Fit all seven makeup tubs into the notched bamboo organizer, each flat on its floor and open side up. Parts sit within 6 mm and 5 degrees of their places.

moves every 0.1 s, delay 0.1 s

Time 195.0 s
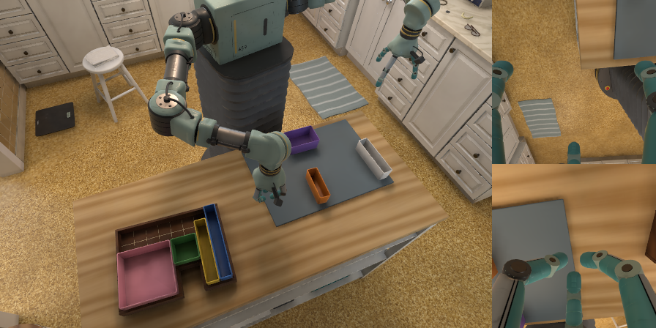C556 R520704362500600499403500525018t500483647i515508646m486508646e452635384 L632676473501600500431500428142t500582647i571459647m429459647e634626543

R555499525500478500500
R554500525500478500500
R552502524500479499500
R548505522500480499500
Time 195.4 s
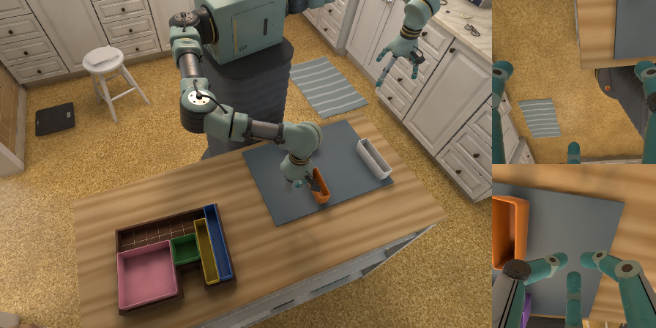C556 R540704371499600500400499497018t500483647i515508646m486508646e472635386 L633676473500600500431500428142t500582647i571459647m429459647e634626543

R538509518500483499500
R528512514500486499500
R515509508
hold
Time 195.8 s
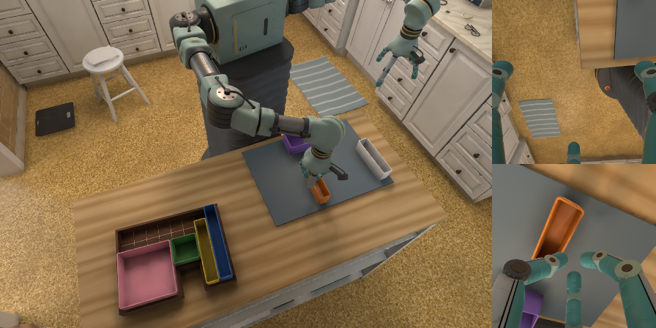C556 R556707378500600500403500475018t500483647i515508646m486508646e487637391 L633676473500600500431500428142t500582647i571459647m429459647e634626543

hold
R498498501500500500500
hold
hold
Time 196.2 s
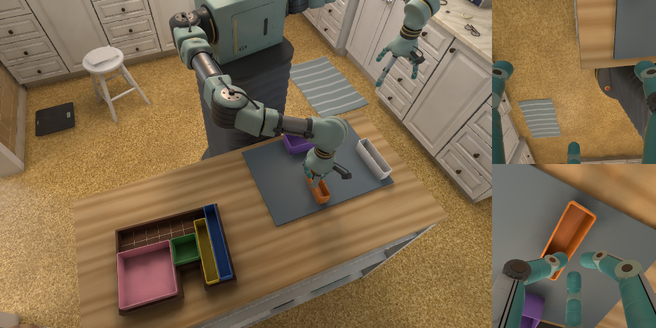C556 R557708379500600500404500472018t500483647i515508646m486508646e488637392 L632676473501600500431500428142t500582647i571459647m429459647e634626543

hold
hold
R497499500
R496499499
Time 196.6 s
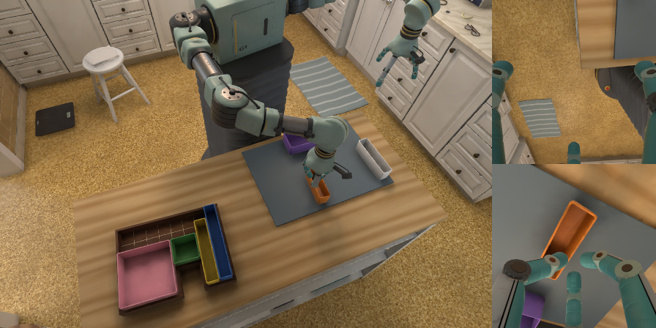C556 R558708379500600500404500472018t500483647i515508646m486508646e489637392 L633676473500600500431500428142t500582647i571459647m429459647e634626543

hold
hold
hold
R499509501
R500518501
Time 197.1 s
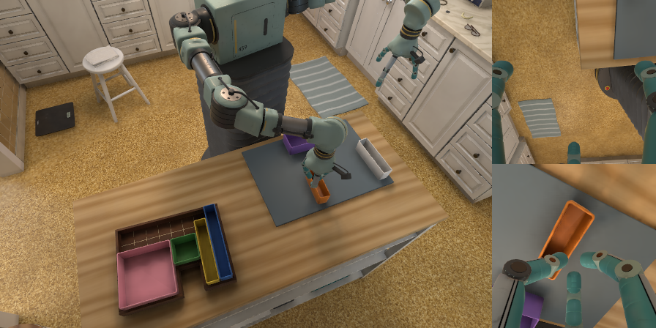C556 R557708379500600500404500472018t500483647i515508646m486508646e488637392 L632676473500600500431500428142t500582647i571459647m429459647e634626543

R500524501
R499521501
R499513501
hold
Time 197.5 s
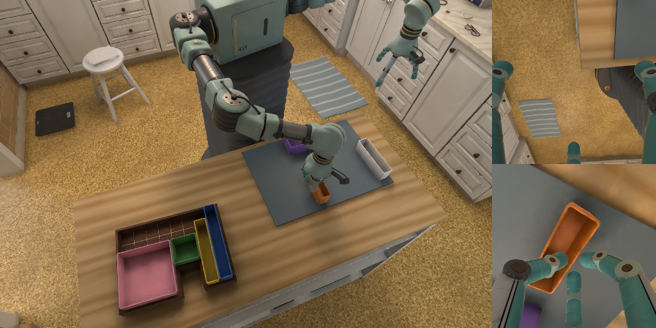C556 R557716379500600500404500472018t500483647i515508646m486508646e489642393 L633676473500600500431500428142t500582647i571459647m429459647e634626543

hold
R498499501
hold
Rt500504500i496498500m503498500
Rt500505500m504498500
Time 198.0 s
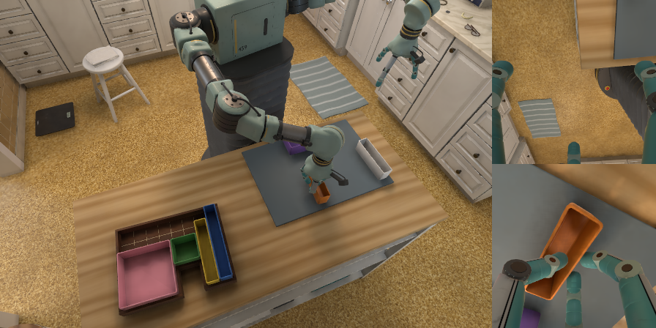C556 R557717379500600500404500472018t500483647i515508646m486508646e490643393 L632676473500600500431500428142t500582647i571459647m429459647e634626543

Rt500505500i496498500m504498500
Rt500505500i495498500m504498500
Rt500505500i496498500m504498500
Rt500500499i495497500m504497500
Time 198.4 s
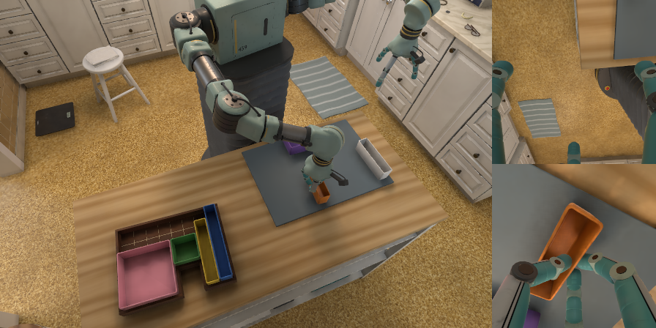C556 R557718379500600500404500472007t500489647i510506647m490506647e489643393 L633676473500600500431500428142t500582647i571459647m429459647e634626543

Ri495496500m500499500
Rt500499499i495496499
Rt500516493i485491489m516491489
Rt500528484i472483473m530483474
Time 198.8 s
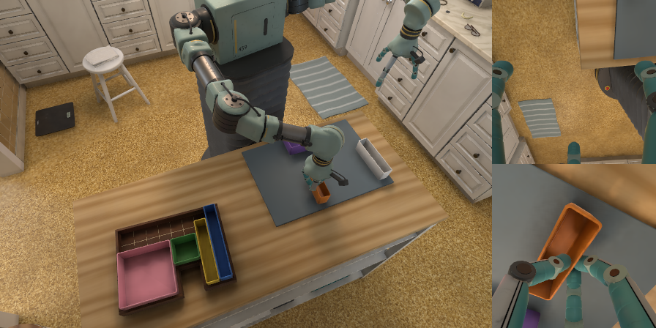C556 R557717379500600500404500472004t500488647i506504647m491505647e489643393 L632676473500600500431500428142t500582647i571459647m429459647e634626543

R499496501t500535474i464479458m538478460
R499485501t500532476i465478460m536478462
R498472501t500531476i466478461
R498462501
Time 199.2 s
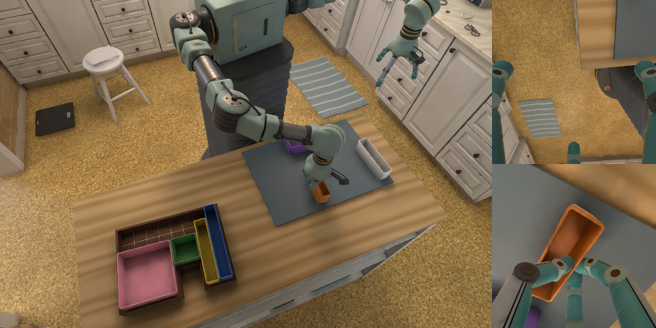C556 R558715379500600500404500472000t500492646i504504646m494504645e489642393 L633676473500600500431500428142t500582647i571459647m429459647e634626543

R496459500500502500500
R488462497500507500500
R476469493500513500500
R464479489500518500500
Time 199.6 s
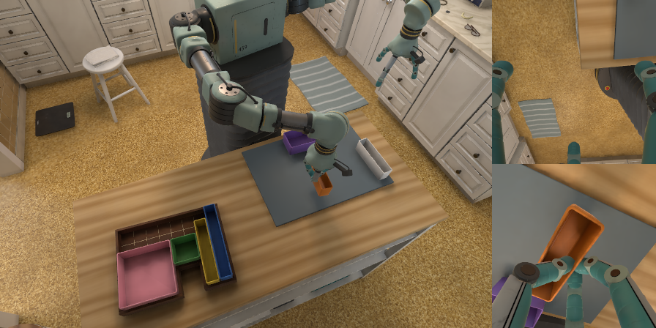C556 R556701378500600500403500477000t500492646i504504646m494504645e487634392 L633676473500600500431500428142t500582647i571459647m429459647e634626543

R455488486500520500500
R447494484500521500500
R443497483500522500500
R440499482500522500500
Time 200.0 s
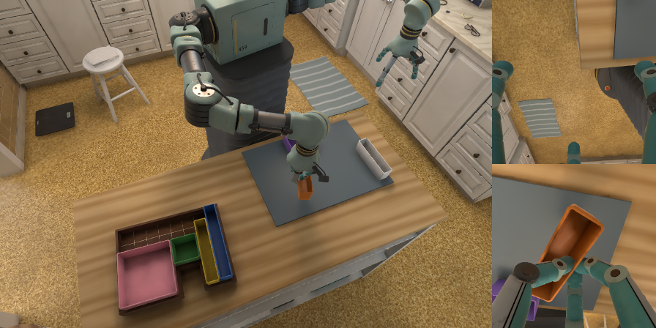C556 R539697373500600500400500502000t500492646i504504646m494504645e473630387 L632676473500600500431500428142t500582647i571459647m429459647e634626543

R440499482500522500500e448506494
R440499482500522500500
R440499482500522500500
R439499481501522500500
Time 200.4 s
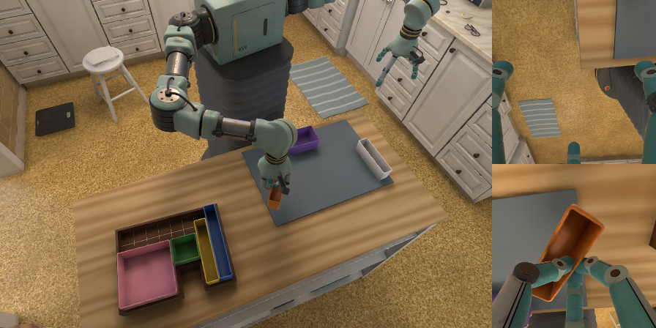C556 R518698366500600499405500530000t500492645i504504646m494504645e452631384 L632676473500600500431500428142t500582647i571459647m429459647e634626543

R439499481500521500500
R440499481500521500500
R440499482500521500500
R440499482500522500500
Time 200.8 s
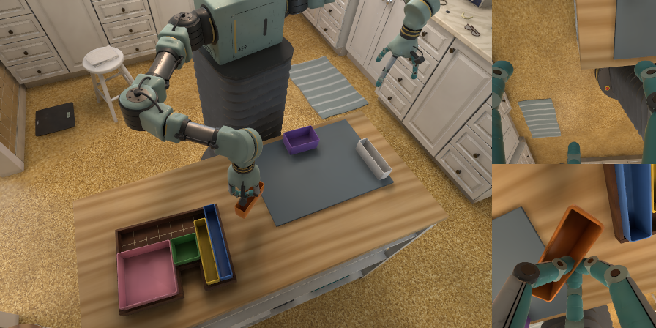C556 R499698359500600500414501551000t500492645i504504646m494504645e433632386 L632676473500600500431500428142t500582647i571459647m429459647e634626543

R440499482500522500500
R440499482500522501500
R440499481500522501500
R440499481500522500500
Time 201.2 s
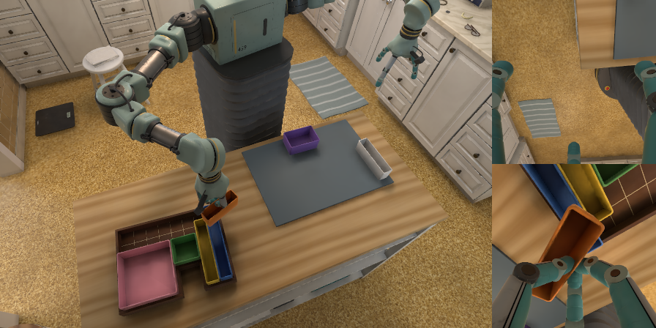C556 R475698351500600500434500575000t500492645i504504646m494504645e417633390 L632676473501600500431500428142t500582647i571459647m429459647e634626543

R441500482500522500500
R443502483500521500500
R448505484500520500500
R457509487500517500500
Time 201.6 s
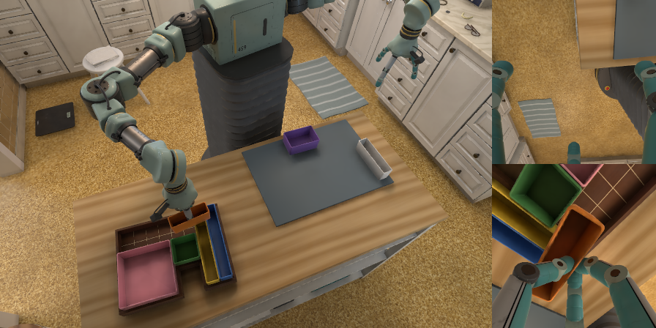C556 R454699344501600500457500590000t500492645i504504646m494504645e406634395 L632676473501600500431500428142t500582647i571459647m429459647e634626543

R468511491500513501500
R482508496499507501500
hold
R499499501499501500500
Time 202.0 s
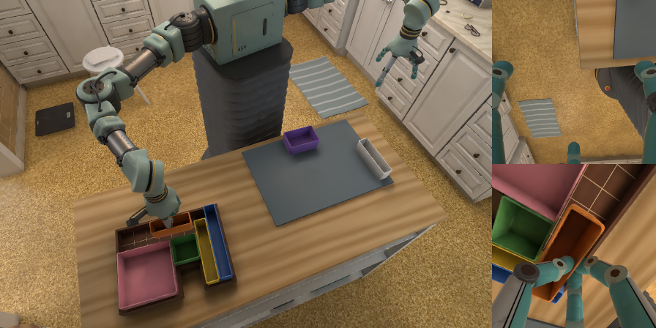C556 R443702341500600500471500596000t500492645i504504646m494504645e402636398 L632676473501600500431500428142t500582647i571459647m429459647e634626543

hold
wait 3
R501499501
hold
R501498502
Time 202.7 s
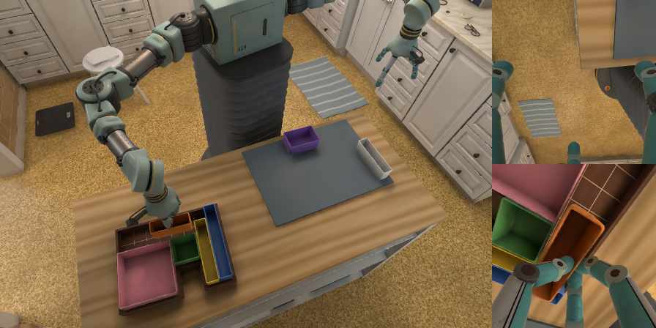C556 R443703341500600500472500596000t500492645i504504646m494504645e402636398 L632676473501600500431500428142t500582647i571459647m429459647e634626543

hold
R500498502
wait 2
R500505500498499499500
R501511500497499498500
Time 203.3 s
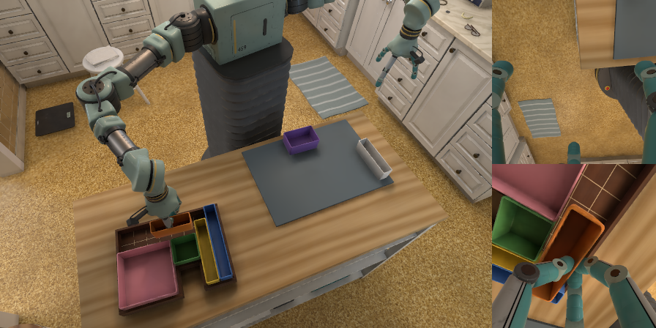C556 R443702341500600500471500596000t500492645i504504646m494504645e402636398 L632676473501600500431500428142t500582647i571459647m429459647e634626543

R500517500
R500519501
R500521501499500500500
R501522501
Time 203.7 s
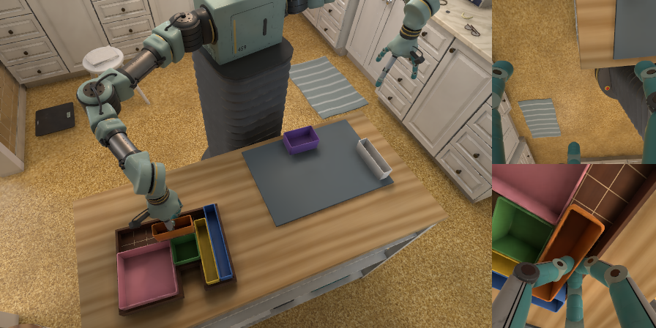C556 R444708341502600497471503596000t500492645i504504646m494504645e401639399 L632676473501600500431500428142t500582647i571459647m429459647e634626543

R500520501
R500516501
R500512501
R501509501
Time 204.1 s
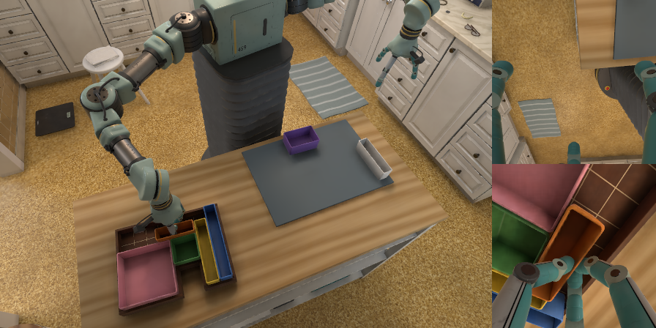C556 R444716341501600497471504596000t500492645i504504646m494504645e402642398 L632676473501600500431500428142t500582647i571459647m429459647e634626543

R500505501
hold
hold
Rt500525483i472482473m529482474
Rt500509495i489493493m511493493
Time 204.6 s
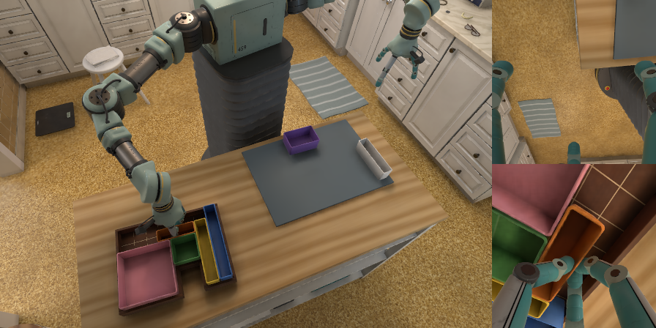C556 R444719340502600496471504596000t500492645i504504645m494504645e402643398 L632676473501600500431500428142t500582647i571459647m429459647e634626543

Rt500499500i501500500m499500500
Rt500498500i501501500m498501500
Rt500497500i502501500m498501500
Rt500497499i503501499m497501499
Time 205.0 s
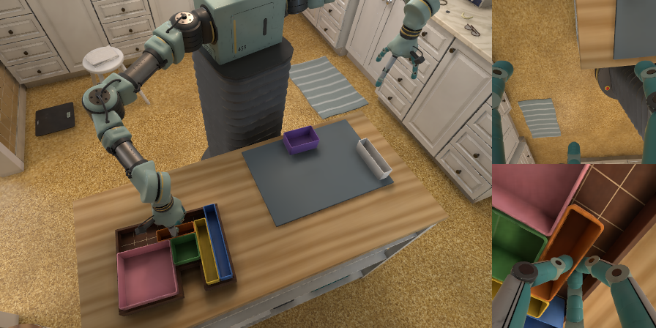C556 R444718340502600496471504596002t500490646i505506646m493505646e402643398 L632676473501600500431500428142t500582647i571459647m429459647e634626543

Rt500494500i507503500m495502500
Ri508503501m495502501
Rt500497501i506502501
Rm497501501
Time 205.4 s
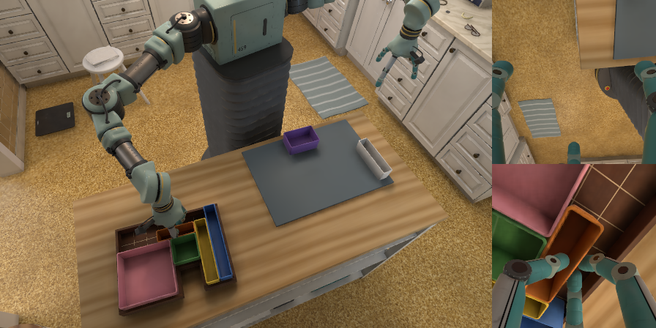C556 R444719340502600497471504596014t500484646i511508646m488508646e402643398 L632676473501600500431500428142t500582647i571459647m429459647e634626543

hold
hold
R500485501
R502471502500498500500
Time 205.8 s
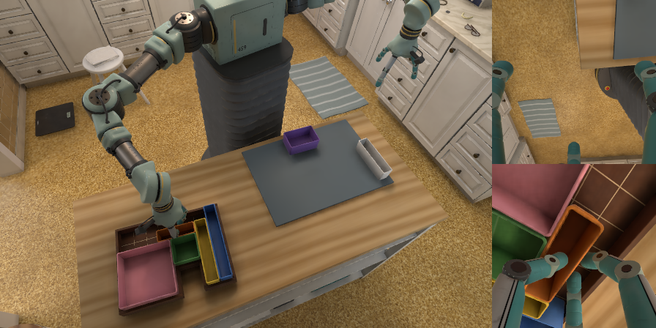C556 R444719340502600497471504596018t500483647i514509647m485508647e402643398 L632676473501600500431500428142t500582647i571459647m429459647e634626543

R511462503500493500500
R522464505500488501500
R533473507501483501500
R540483508501480501500
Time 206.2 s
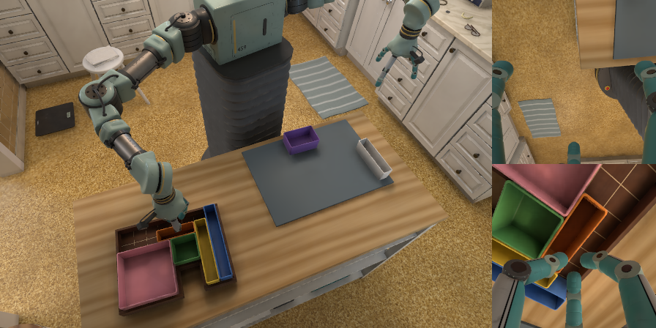C556 R449707341502600497461504592018t500483647i514509647m485509647e402639398 L632676473501600500431500428142t500582647i571459647m429459647e634626543

R548491510501478501500
R554496511501478501500
R559499512501478501500
R562500513500479501500e545498482
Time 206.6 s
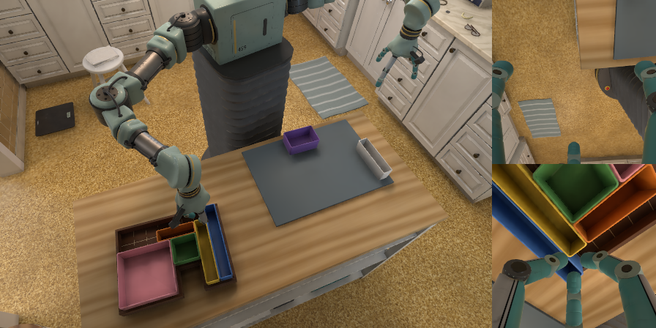C556 R467704345501600498438502578018t500483647i514509647m485509647e411637393 L632676473501600500431500428142t500582647i571459647m429459647e634626543

R563501513500479500500e547498483
R563501513500479500500e551499484
R563502513501478500500e552501487
R562501513501479500500e555502490
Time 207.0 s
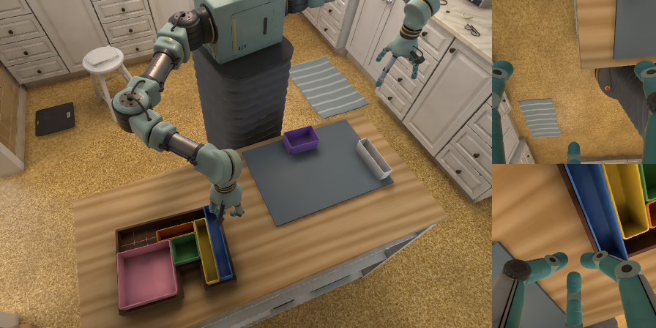C556 R490705349500600499419501559018t500483647i514509647m485509647e427636387 L632676473501600500431500428142t500582647i571459647m429459647e634626543

R559501512501480500500e554501492
R552500511500482500500
R539500508500486500500
R525499506500491500500
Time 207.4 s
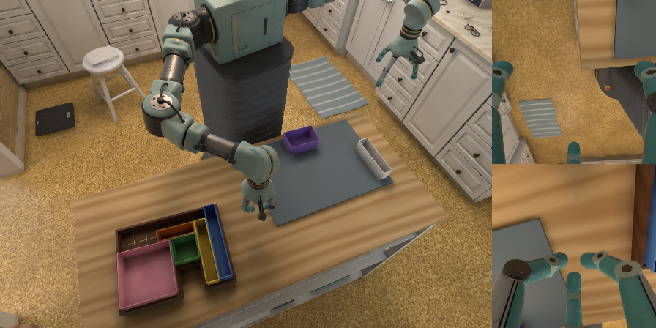C556 R511705353500600500407500537018t500483647i514509647m485509647e446636384 L633676473500600500431500428142t500582647i571459647m429459647e634626543

R512499503
hold
R499499501500500499500
hold
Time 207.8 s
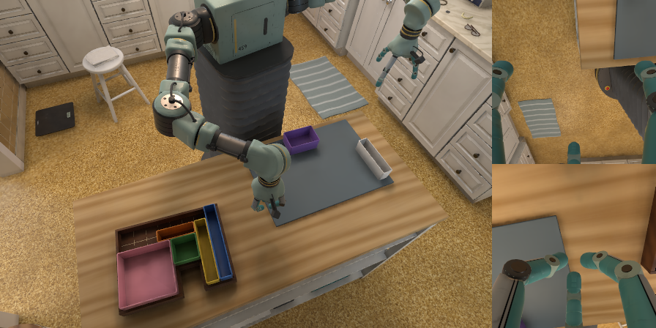C556 R516705354499600500405499532018t500483647i514509647m485509647e453636384 L632676473500600500431500428142t500582647i571459647m429459647e634626544

hold
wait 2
R498499500
R497499500
hold
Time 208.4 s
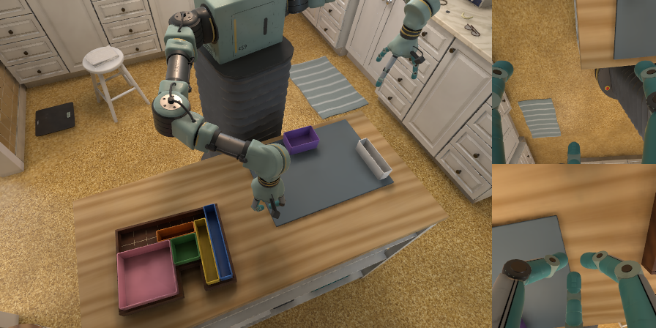C556 R516706354500600500405500532018t500483647i514509647m485509647e452636384 L633676473500600500431500428142t500582647i571459647m429459647e634626544

hold
hold
hold
B500500506
B500500517
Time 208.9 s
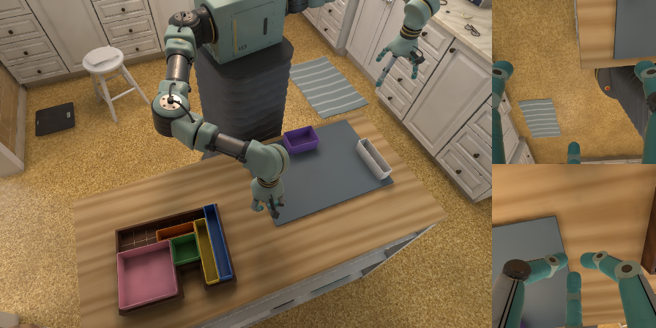C556 R515706354500600500405500532018t500483647i514509647m485509647e452636384 L632676473500600500431500428142t500582647i571459647m429459647e634626543

B500500530
B500500542
B500500552
B500500561
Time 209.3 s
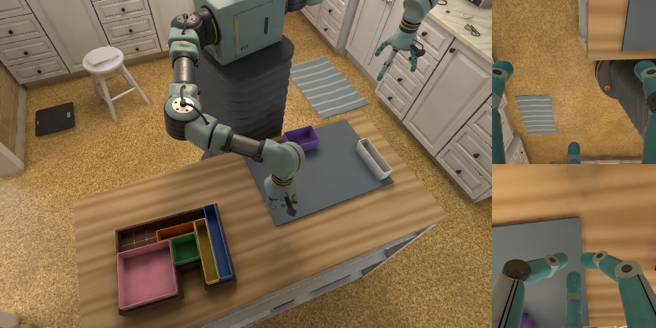C556 R528706356500600500403500524018t500483647i514509647m485509647e463636381 L635676484501600500437500422142t500582647i571459647m429459647e631626555

B500501568
B500501573
B499500576
B499500577
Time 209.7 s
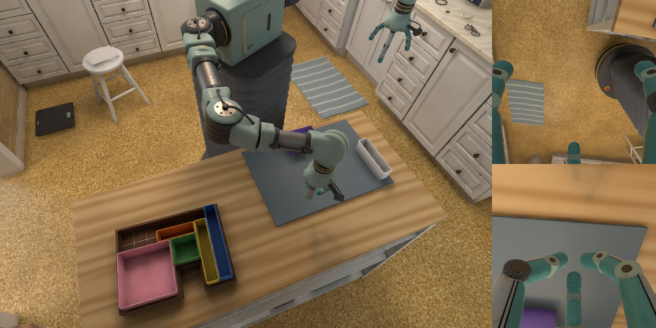C556 R559706367500600500400500505018t500483647i514509647m485509647e489636378 L638676514501600500454500411142t500582647i571459647m429459647e619626582

B500500576
B500500572
B500500567
B500501560
